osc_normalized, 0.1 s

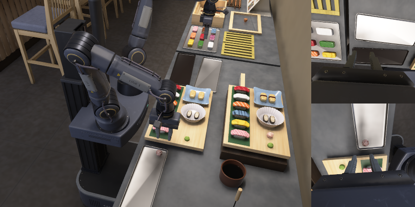R 340 -284 940, 0 0 -100, -100 1 0, 36. L 412 460 1032, 0 0 -100, -1 -100 0, 37. Base. Camera 477 -1025 1753, -17 74 -65, 97 25 2

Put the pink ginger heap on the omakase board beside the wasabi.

[-0.016, -0.040, -0.017, 0.000, 0.000, 0.000, 0.35, 0.000, 0.000, 0.000, 0.000, 0.000, 0.000, 0.33, 0.000, 0.000, 0.000]
